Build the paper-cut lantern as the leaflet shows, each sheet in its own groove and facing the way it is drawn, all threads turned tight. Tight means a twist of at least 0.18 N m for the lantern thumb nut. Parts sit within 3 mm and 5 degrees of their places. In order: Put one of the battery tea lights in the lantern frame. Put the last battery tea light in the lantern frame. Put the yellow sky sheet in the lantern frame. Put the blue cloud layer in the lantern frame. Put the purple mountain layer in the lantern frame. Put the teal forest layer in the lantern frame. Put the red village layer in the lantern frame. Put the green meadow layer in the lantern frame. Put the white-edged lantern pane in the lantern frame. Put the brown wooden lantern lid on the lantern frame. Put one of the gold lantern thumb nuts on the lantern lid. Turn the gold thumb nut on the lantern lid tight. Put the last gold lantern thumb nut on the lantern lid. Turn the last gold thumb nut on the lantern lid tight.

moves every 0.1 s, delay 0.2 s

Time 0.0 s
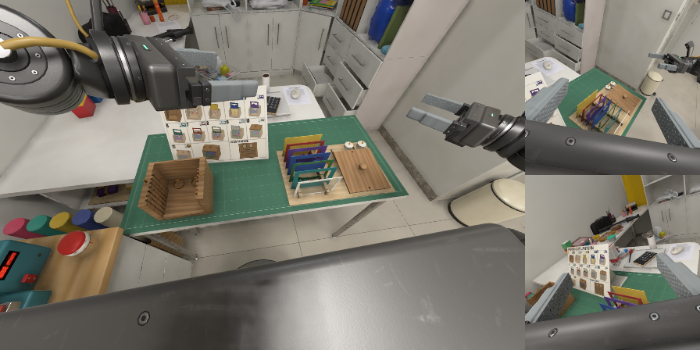C557 R591563342432507573573514567110e649587236 L488535323577529557560498420110e374521295 E491557

hold
B500500498
B500500492
B500500484
B500500475
R501500499 B500500467
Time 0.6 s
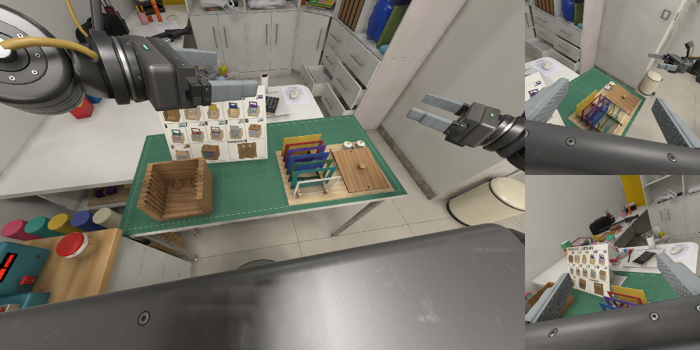C557 R591563342432508573573514567110e650587237 L488535323577529557560498420110e374521294 E491557

L501500500 B500500460
R501500499 L501500500 B500500453
B500500446
B500500440
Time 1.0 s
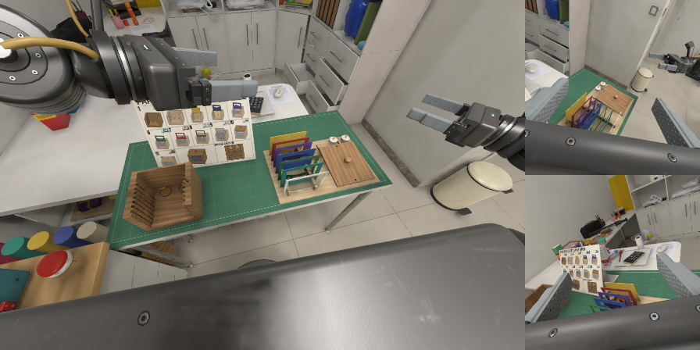C557 R591563342432507573573514567110e649587239 L488535323577529557560498420110e373521292 E491557

R501500500 B500500434
B500500428
R501500499 B500500424
L501500499 B500500420
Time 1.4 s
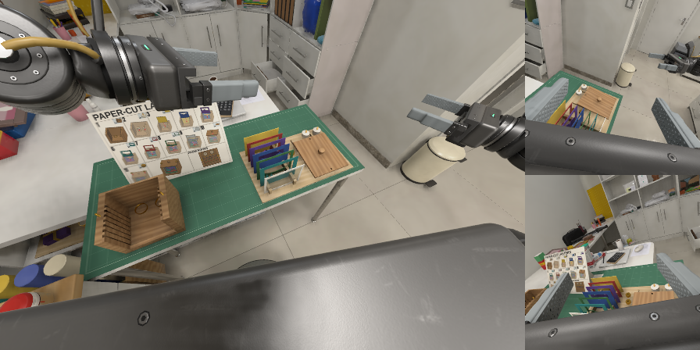C557 R591563342432507573573514567110e649587240 L488536323577529557560498420110e372521291 E491557

B500500416
B500500415
L500499500 B500500412
B500500410
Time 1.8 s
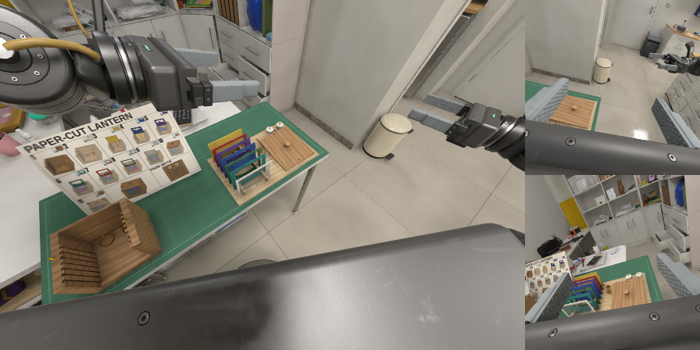C557 R591563342432507573573514567110e649587240 L489536323577529557560498420110e372521291 E491557

B500500412
B500500410
B500500412
B500500414
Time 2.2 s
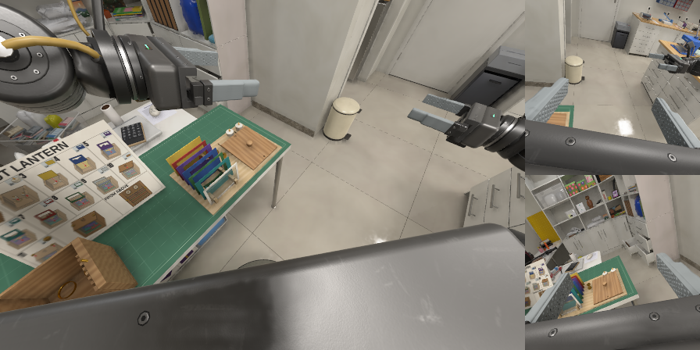C557 R591563342432507573573514567110e649587236 L489535323577529557560498420110e375521295 E491557

B500500418
B500500422
B500500427
B500500432
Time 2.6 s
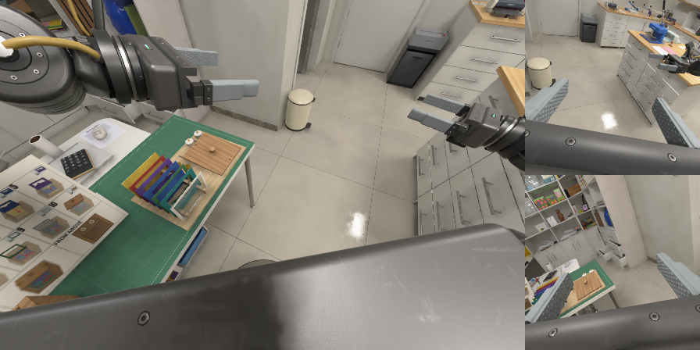C557 R591563342432507573573514567110e649587240 L489535323577529557560498420110e372521291 E491557

B500500437
B500500442
L499500500 B500500449
R499499500 B500500456
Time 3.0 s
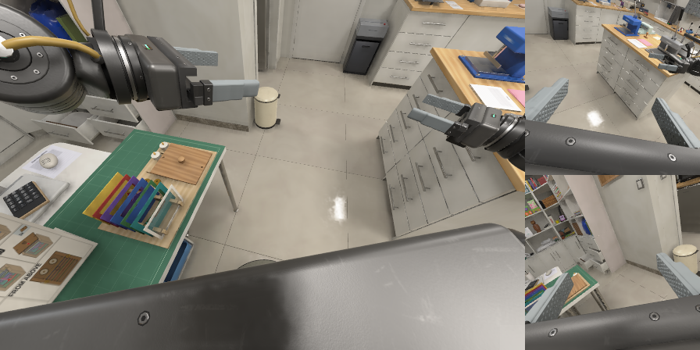C557 R591563342432507573573514567110e649587239 L489535323577529557560498420110e373521292 E491557

B500500465
R498499501 B500500472
B500500480
L499500500 B500500489
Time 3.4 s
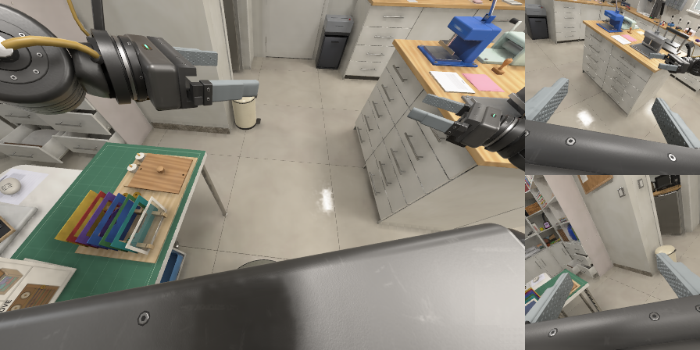C557 R591563342432507573573514567110e649587238 L488535324577529557560498420110e374521293 E491557

R499500501 L498500499 B501500495
B507500495
L499500500 B517500489
B529500481
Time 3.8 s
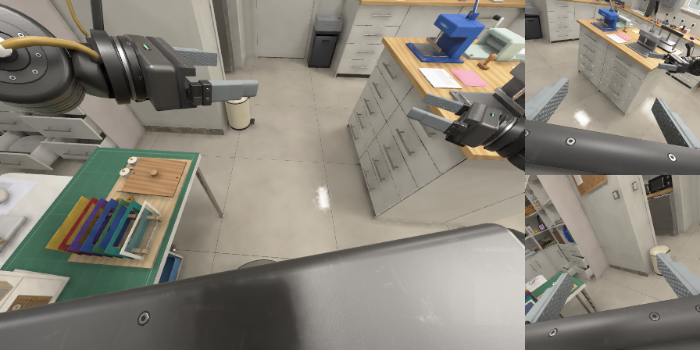C557 R591563342432507573573514567110e649587237 L488535323577529557560498420110e374521295 E491557

R500502504 B538499475
R501502503 B547499469
B556498463
B562498459
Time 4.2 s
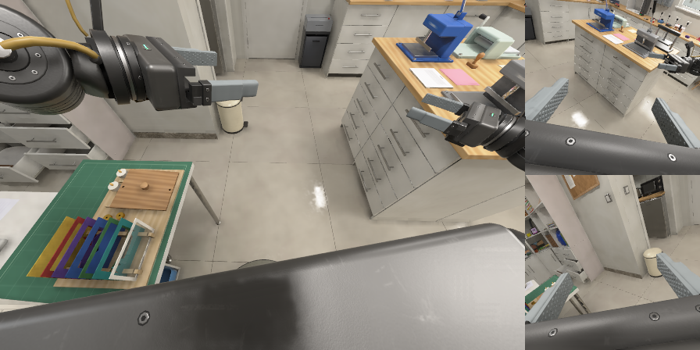C557 R591563342432507573573514567110e650587236 L488535323577529557560498420110e374521291 E491557

B567497455
B570497455
B572497454
B573497453
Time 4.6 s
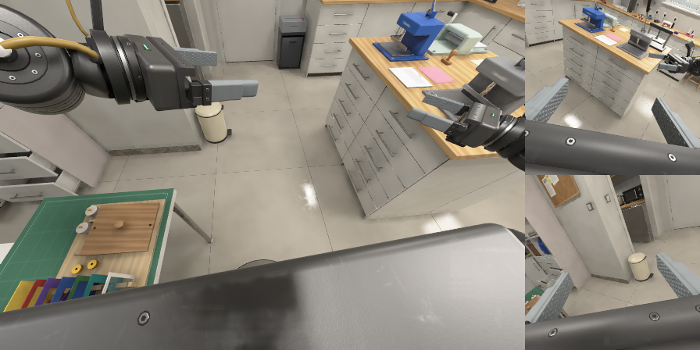C557 R591563342432508573573514567110e650587235 L488535323577529557560498420110e374521289 E491557

L501500500 B570497453
B566497456
B563497459
B556498464
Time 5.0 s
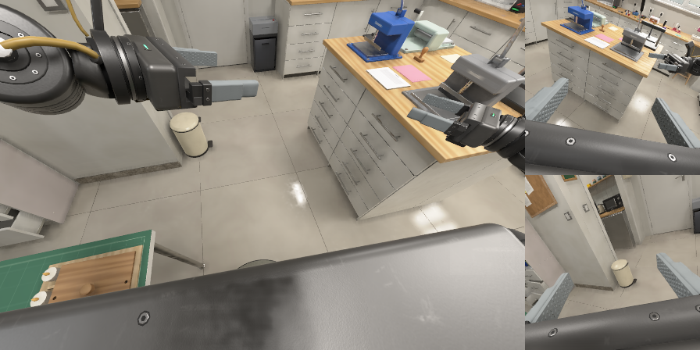C557 R591563342432508573573514567110e650587236 L488536323577529557560497420110e375521294 E491557

B548498469
B540499475
B531499480
R500499498 B520499488
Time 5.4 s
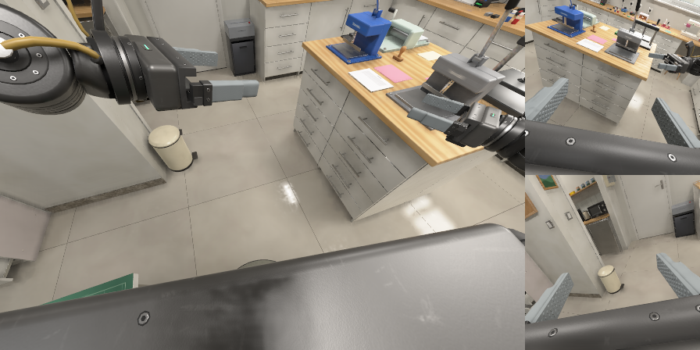C557 R591563342432508573573515567110e650587235 L488536323577529557560497420110e374521291 E491557

R499499499 L499499498 B509500494
B502500502
B500500508
B501500514
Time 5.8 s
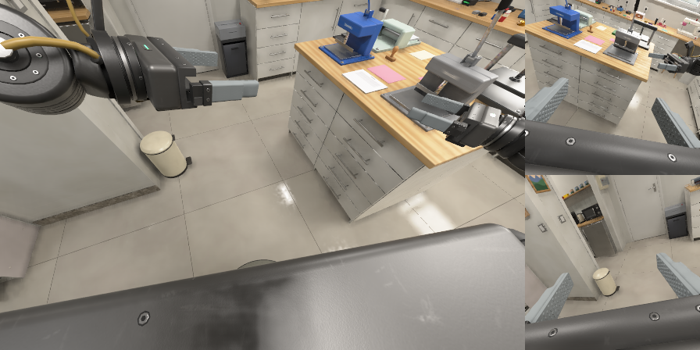C557 R591563342432508573573515567110e649587235 L488536323577529557560497420110e374521294 E491557

B501500521
R499501502 L499501502 B502500528
B502500535
B503500541
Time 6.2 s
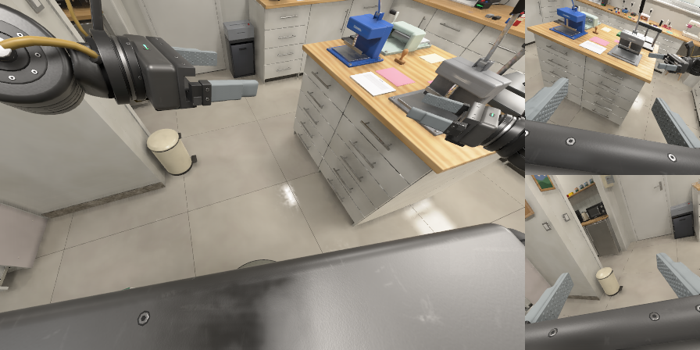C557 R591563342432508573573515567110e649587235 L488535323577529557560498420110e375521296 E491557

B503500548
R499500501 L499500500 B504500553
B504500558
L499500500 B504500563
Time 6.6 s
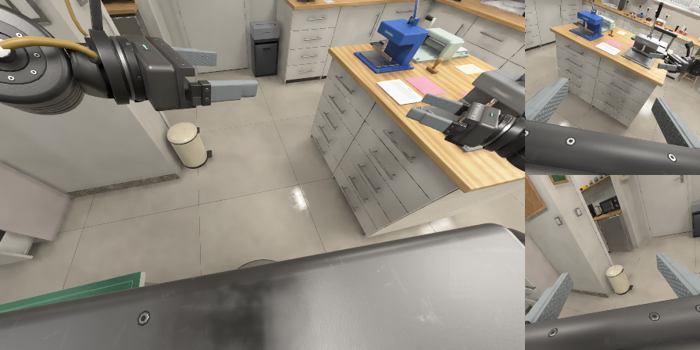C557 R591563343432507573573514567110e649587237 L488535323577529557560498420110e374521295 E491557

B504500568
R499499499 B505500572
L499500500 B505500576
R499500501 B506500580
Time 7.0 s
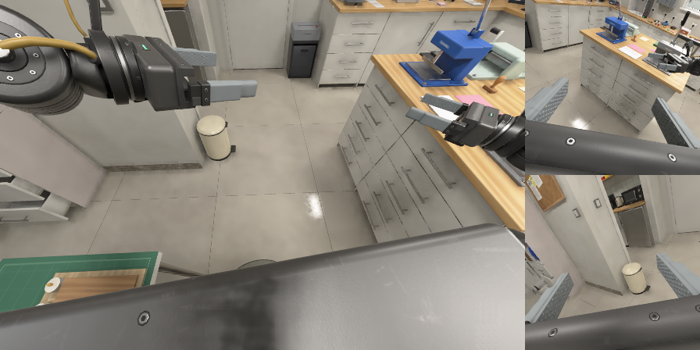C557 R590563343432507573573514567110e650587233 L488535323577529557560498420110e376521297 E491557

B506500584
B506500585
B506500588
B506500590
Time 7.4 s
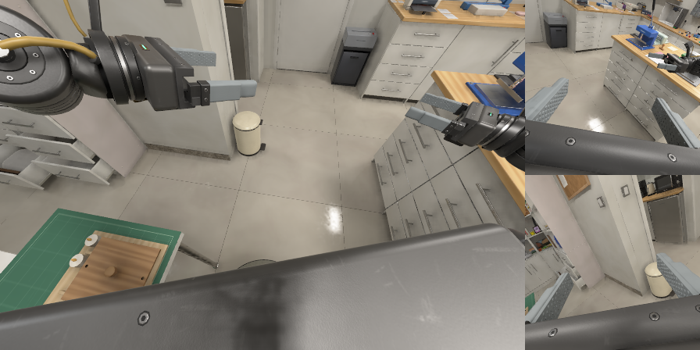C557 R590563343432508573573514567110e650587232 L488535323577529557560498420110e376521298 E491557

B506500590
B506500592
B507500592
B507500590
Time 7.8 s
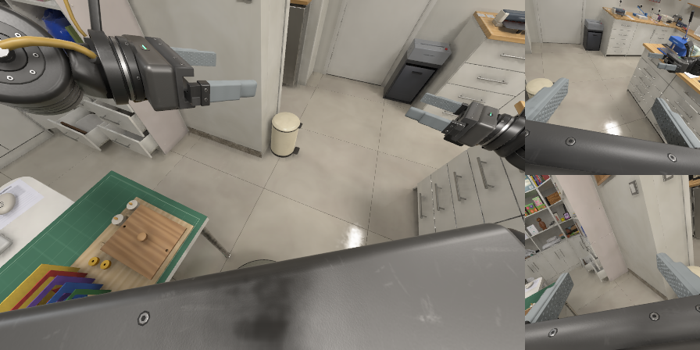C557 R590563343432507573573514567110e650587232 L488535323577529557560498420110e376521298 E491557

B506500589
B506500590
B506500587
B506500584
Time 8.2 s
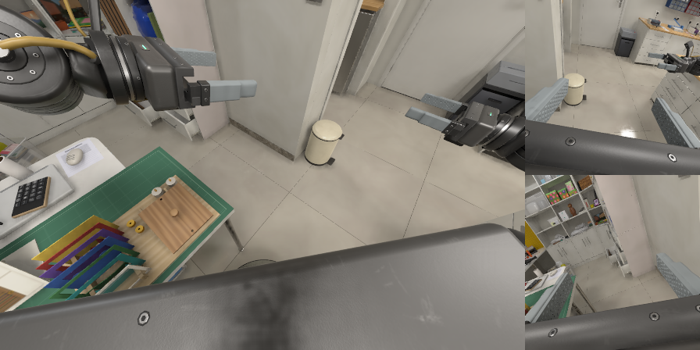C557 R590563343432508573573515567110e650587232 L488536323577529557560498420110e376521298 E491557

B506500582
B506500578
B505500574
B505500569
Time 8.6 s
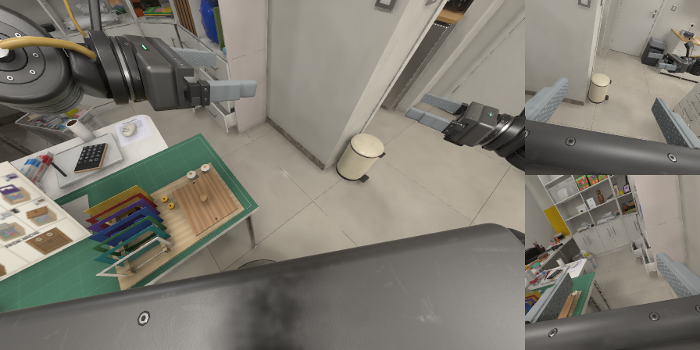C557 R590563343432508573573514567110e650587237 L488535323577529557560498420110e374521294 E491557

B505500565
R500500499 B505500559
B504500554
B503500547
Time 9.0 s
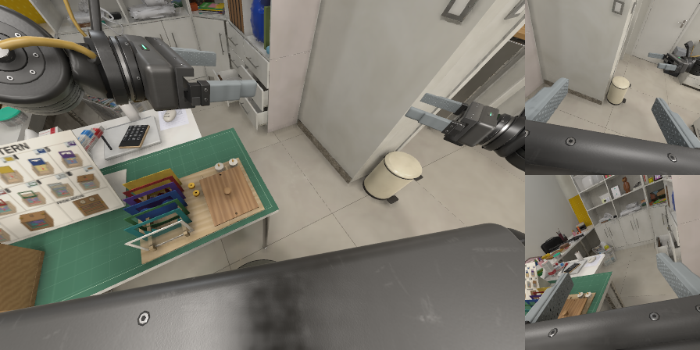C557 R590563343432507573573514567110e650587234 L488535323577529557560498420110e375521297 E491557

R501499499 B503500541
B503500535
R501500499 L501500500 B502500529
B502500523
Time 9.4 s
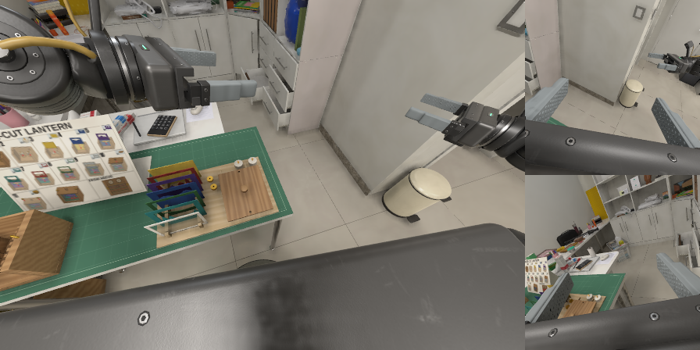C557 R590563343432507573573514567110e650587235 L488535323577529557560498420110e375521296 E491557

R501500499 B501500515
L501499499 B501499508
hold
hold
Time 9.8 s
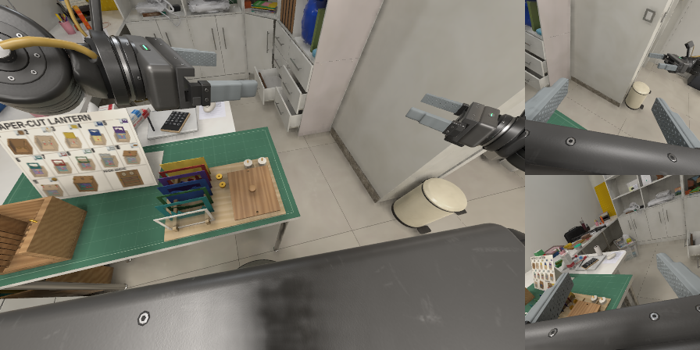C557 R590563342432508573573514567110e650587237 L488536323577529557560498420110e374521294 E491557

hold
hold
hold
B500500500 E507498
E530492
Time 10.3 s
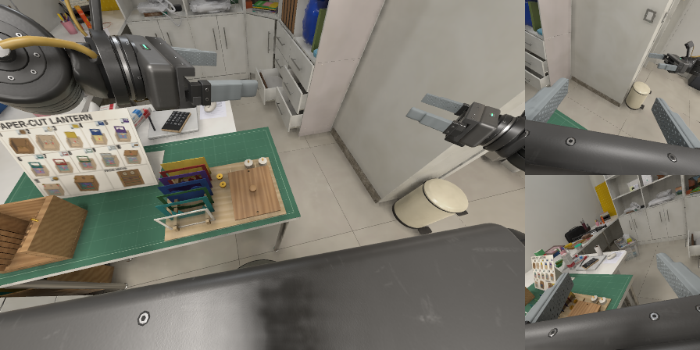C557 R591563342432507573573514567110e649587236 L488535323577529557560498420110e374521294 E491557

E561484
E588477
E598475
E584478
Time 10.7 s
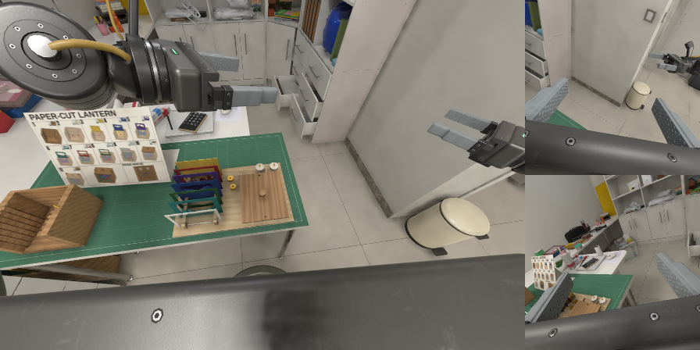C555 R605564329442507581581514556110e648587216 L501536324584529546549498413110e384522310 E498554

hold
hold
hold
hold
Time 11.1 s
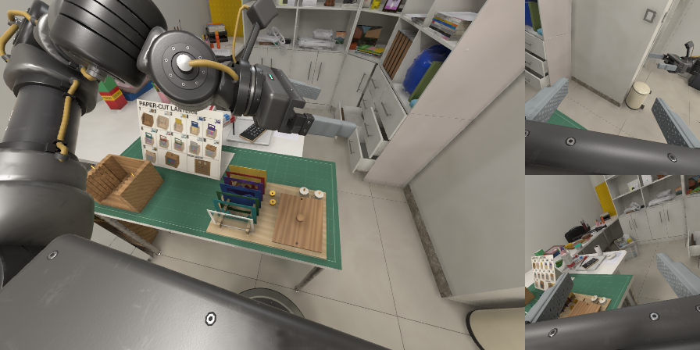C550 R630565288471507596595514527110e635589167 L530538317594529516518498402110e415523342 E517550

hold
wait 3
L504503503498499501500
L511510509495497502500
L522521517490495505500
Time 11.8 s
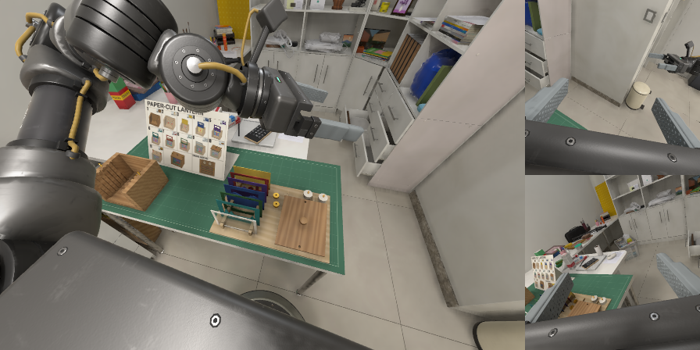C550 R631565286473507596596514526110e634589165 L531538317595529515516498401110e417523344 E518549

L532534525487492508500e534508509
L540550532483489511500e545511509
L545565536482486514500e554513508
L546582537482483516500e562520507
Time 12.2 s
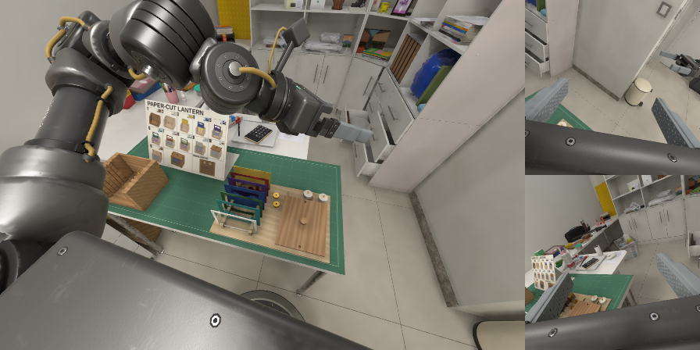C550 R631565286473508596596514526110e634589165 L540547324591538517524486404110e425526346 E518549

L543596537485481519500e569523503
L537605534488479520500e571526498
L528607531492479520500e570529493
L519603527496480520500e567530488
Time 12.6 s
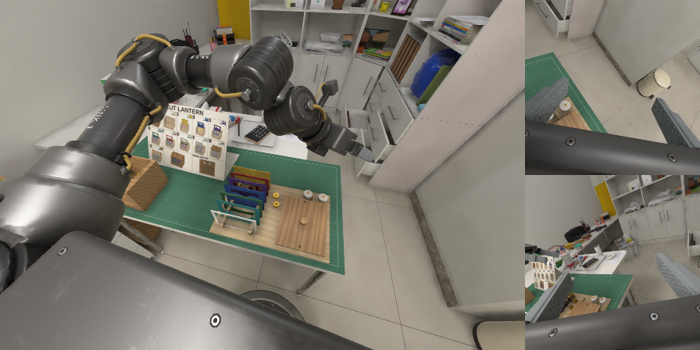C550 R631565286473508596596514526110e634589165 L557578337576561524548474416110e446533349 E518549

L511595524499481519500e564529484
L506582520503483516500e558526481
L502567517505486513500e549522481
L500550513506489510500e539519482
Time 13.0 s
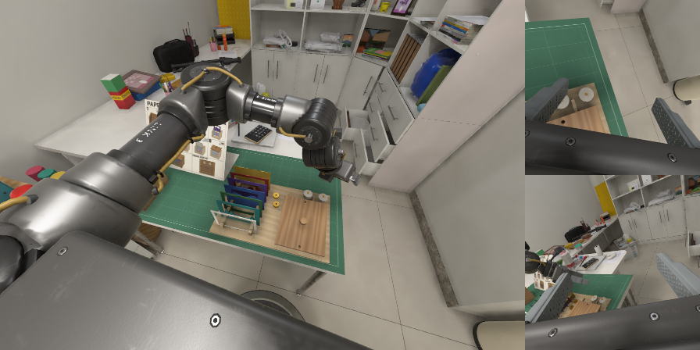C550 R631565286473508596596514526110e634589165 L564615347550579536573485433110e471544345 E518549

L499534510505492507500e528514486
L498520506504495505500e519508490
L499509503
L499502501
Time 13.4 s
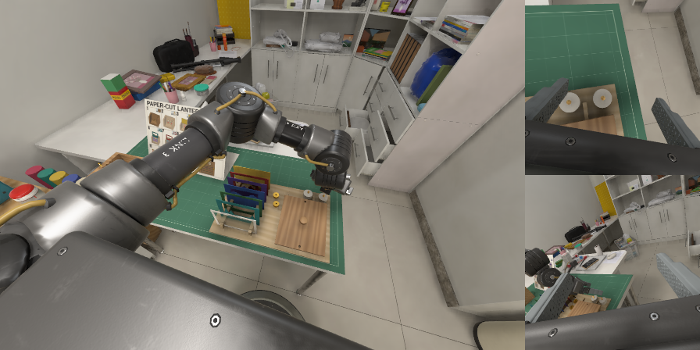C550 R631565286473508596596515526110e634589165 L564633352535581547582498443110e486551339 E518549

hold
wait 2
L500516501500500500460
L499532502500500500460
L499545502500500500460
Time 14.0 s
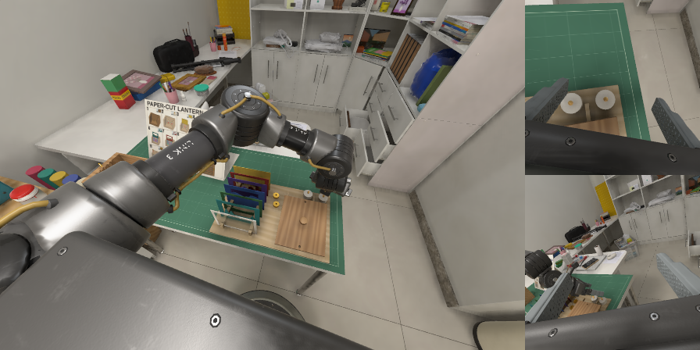C550 R631565286473507596596514526110e634589165 L564634352533581549583500444110e488552337 E518549

L499543502500500500460
L499537501500500500462
L499529500
L500518499
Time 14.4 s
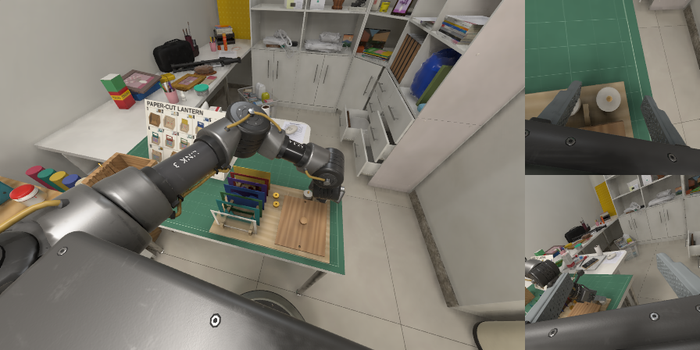C550 R631565286473508596596514526110e634589165 L564648353533581549583500444072e489562336 E518549

hold
L500501500
hold
hold
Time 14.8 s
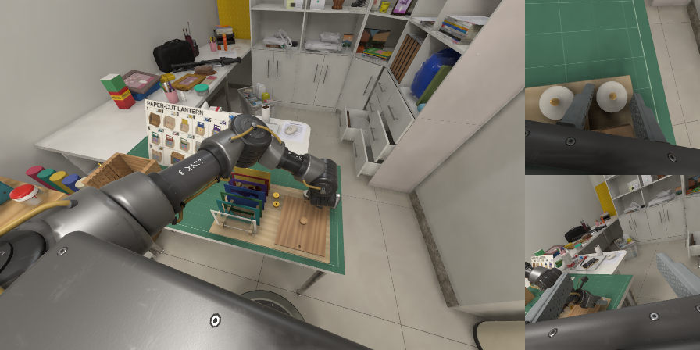C550 R631565286473508596596514526110e634589165 L564656353533581549583500444048e489567335 E518549

hold
L500500500500500499482
hold
L499500500
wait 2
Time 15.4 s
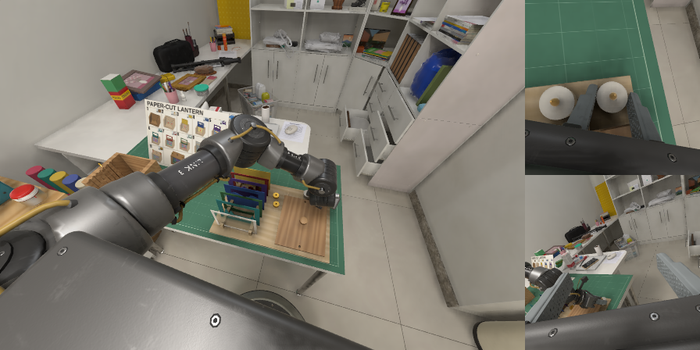C550 R631565286473507596596514526110e634589165 L564656353533581549583500444037e489567335 E518549

hold
L500483500500501500493
L500467500
L500453501e497467506
L500455500e499467504
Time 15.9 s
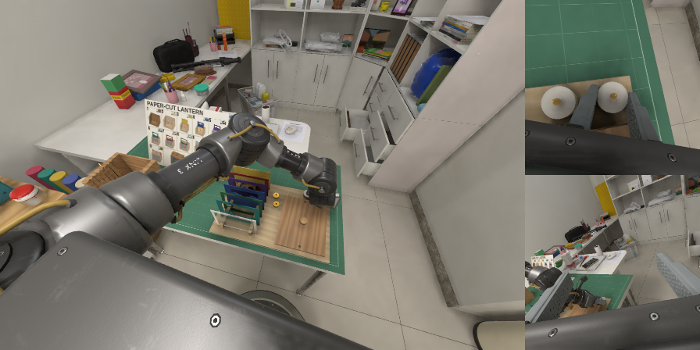C550 R631565286473507596596514526110e634589165 L564655353534581548582500443037e489567336 E518549

L499469500
L499486500
hold
hold
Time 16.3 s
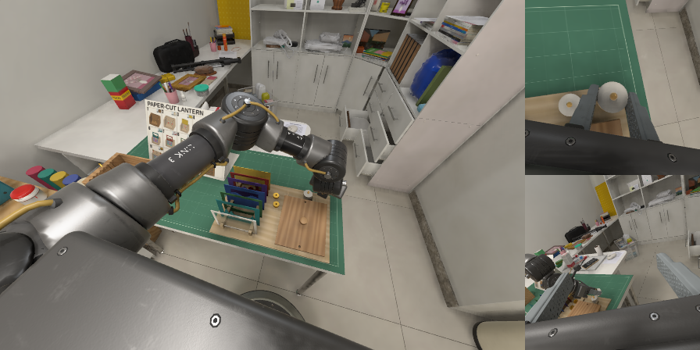C550 R631565286473507596596514526110e634589165 L564639353534581548582500443037e488555338 E518549

hold
B500500505
B500500518
R499500501 B500500537
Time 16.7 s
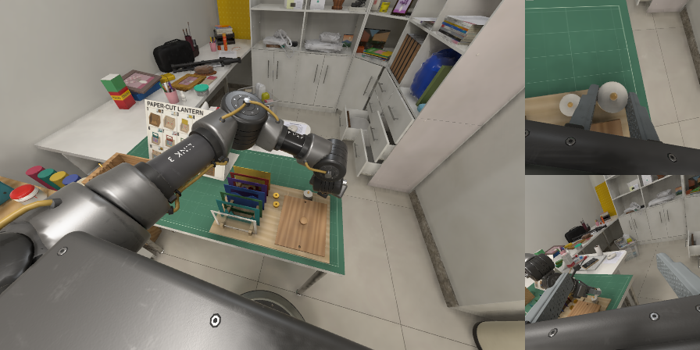C550 R631565286473507596596514526110e634589165 L564639353534581548582500443037e488555338 E518549

B500500554
L497500502 B500500563
R498499502 B500500563
B500500556
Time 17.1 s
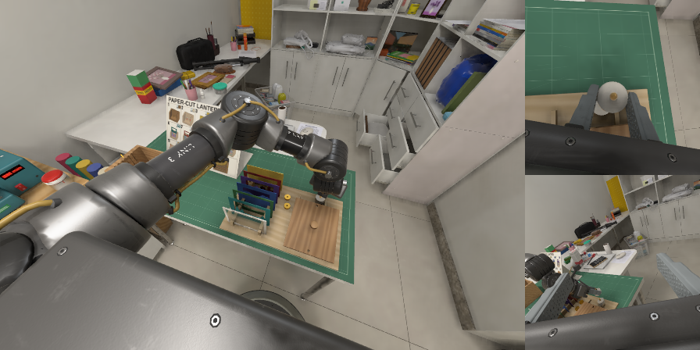C550 R631565286473507596596515526110e633589162 L564639353534581548582500443037e490555338 E518549

B500500542
L501500499 B500500522
R501500498 L502500499
R502500497
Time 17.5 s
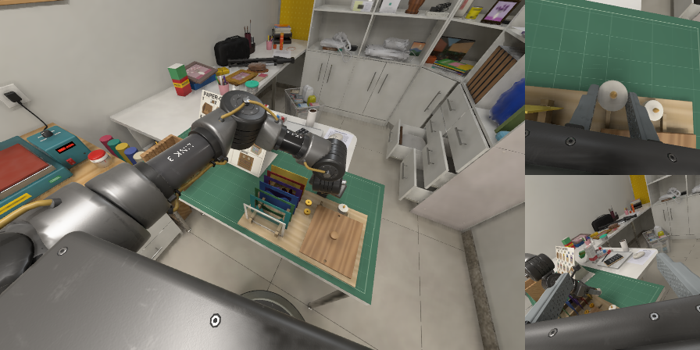C550 R631565287473508596596514526110e634589164 L563639353534581548582499443037e488555338 E518549

hold
hold
hold
hold
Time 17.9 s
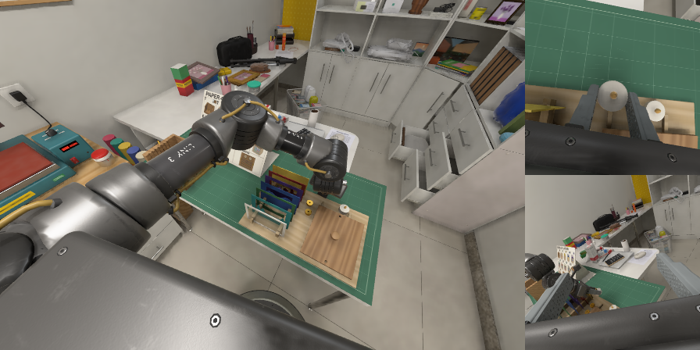C550 R631565286473507596596515526110e634589165 L564639354534581548582500443037e487555338 E518549

hold
L496478501500501500500
L491458503499502499500
L478448507499502499500
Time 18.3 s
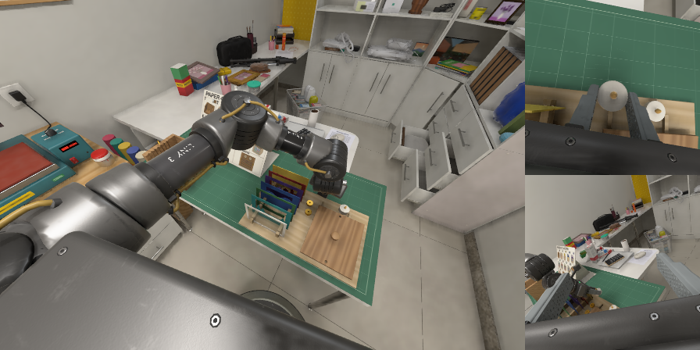C550 R631565286473507596596514526110e634589165 L564639353534581548582500443037e487555338 E518549

L465457511499502499500
L453471515499503499500
L446484518
L442494519499502499500e437491517
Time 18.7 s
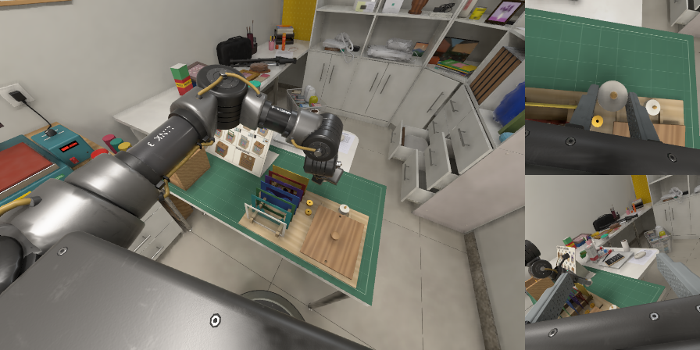C550 R631565286473507596596514526110e634589165 L555622356536581547580498441037e478544343 E518549

L441498519499502499500e435494513
L442499519499503499500e432500510
L442498519e431504506
L442498519499502499500e430504501
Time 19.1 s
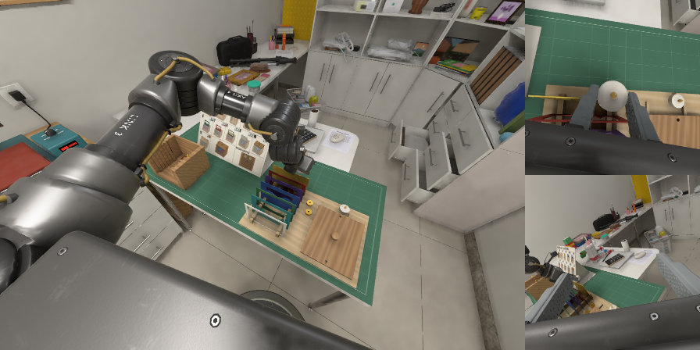C550 R631565286473507596596514526110e634589165 L533619363539581545579497438037e455539349 E518549

L441499519499502499500e430504496
L441499518e431503491
L442498518499502500500
L442499518499503499500
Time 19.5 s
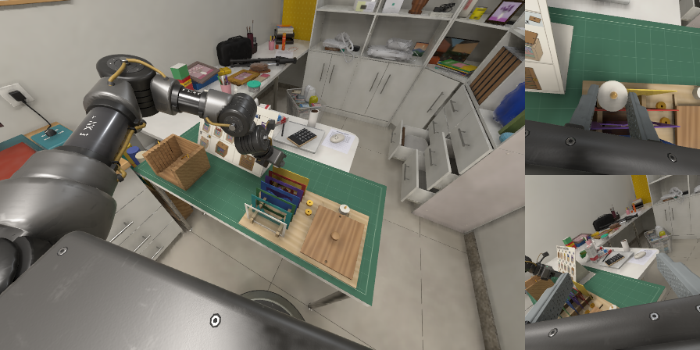C550 R631565286473507596596514526110e634589165 L512618370541581543577495436037e429541350 E518549

L441499519
L441499519499502499500
L442498519499502499500
L442499519499502499500e451503472
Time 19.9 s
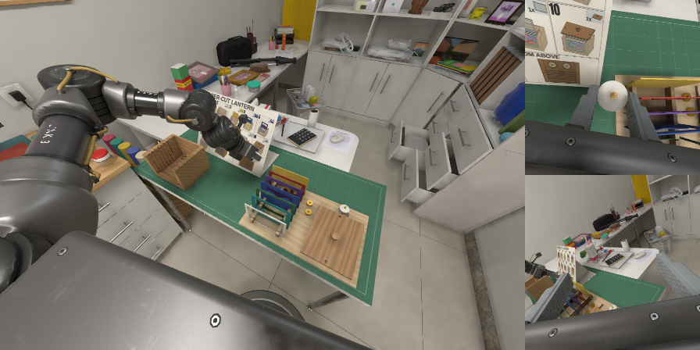C550 R631565286473507596596514526110e634589165 L490618377543581541575494434037e404543344 E518549

L442499519500502499500
L441499518500502499500
L442498518499502499500
L442498519499502499500
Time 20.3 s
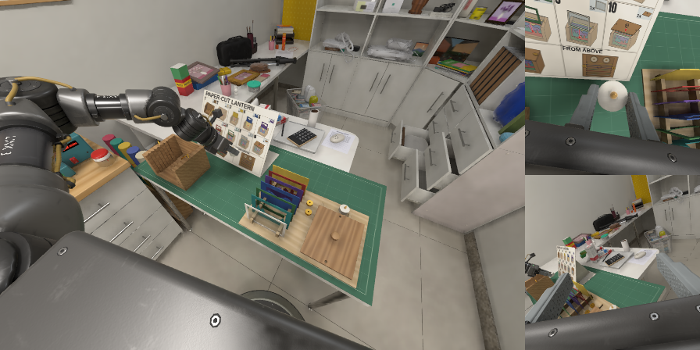C550 R631565286473507596596514526110e634589165 L468617384545580539573492432037e385545333 E518549

L442498519499502500500
L442499519499502500500
L443499518499502500500e484498483
L442499519499502499500
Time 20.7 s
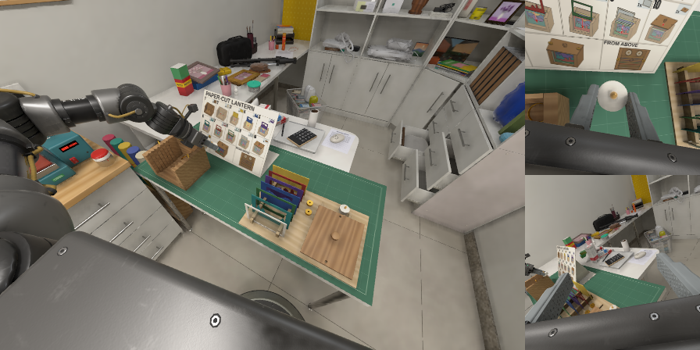C550 R631565286473507596596514526110e634589165 L447617391547580537571491430037e373547323 E518549

L442501519
L443507519500501500500
L447514517
L465512511
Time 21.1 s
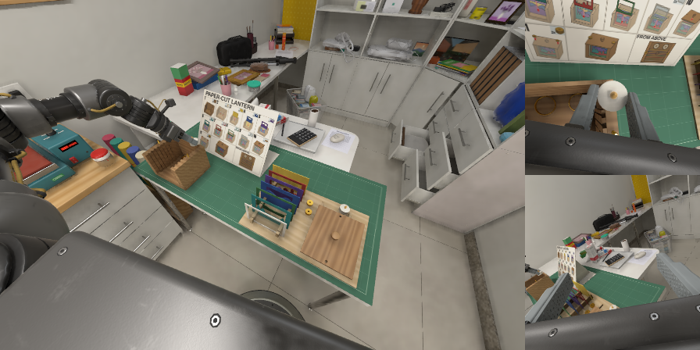C550 R631565286473507596596514526110e634589165 L425616398549580534569489428037e367547318 E518549

L484506505
hold
L501499499500500500500
hold
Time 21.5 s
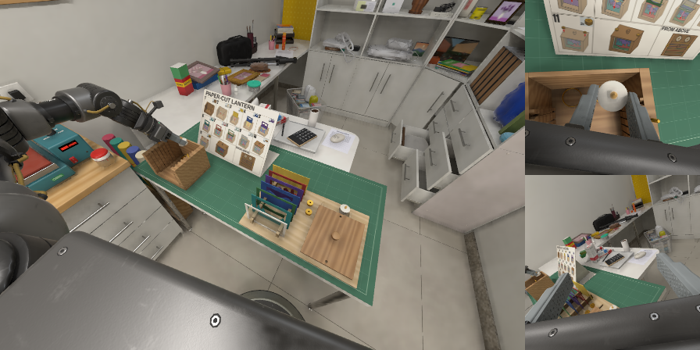C550 R631565286473508596596514526110e635589165 L413620402549580534568490428037e367548317 E518549

L500500500
L501510501
L504528502
L507544502
